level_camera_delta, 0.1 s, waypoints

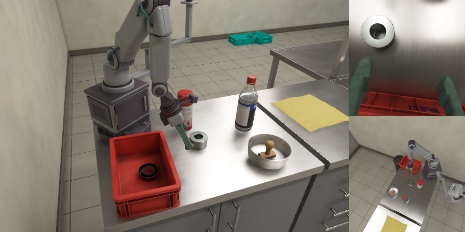R 35 551 698, 38 92 8, 18 1 -98, 100. Camera 1488, 0 56 83, 100 1 0

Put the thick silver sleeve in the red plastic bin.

R559541586499496497500
